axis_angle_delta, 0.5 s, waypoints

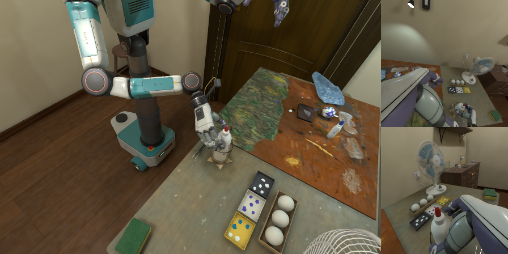R 622 -191 76, 67 26 -70, 36 -93 0, 77, tips 15 2 122, 21 93 122, 4 94 123, -12 93 120, -28 93 103. L 574 43 417, -7 -77 -63, -96 -13 27, 93, tips 15 10 122, 21 -103 119, 4 -105 123, -13 -106 119, -28 -102 98. Camera 765 -624 603, -37 56 -74, 82 58 3

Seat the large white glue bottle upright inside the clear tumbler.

right position: -6.2 -2.4 6.6; gripper: 7.7; thumb: 0.0 0.0 0.0; index: 0.0 0.0 0.0; middle: 0.0 0.0 0.0; ring: 0.0 0.0 0.0; little: 0.0 -0.1 0.0
left position: 0.0 0.0 0.0
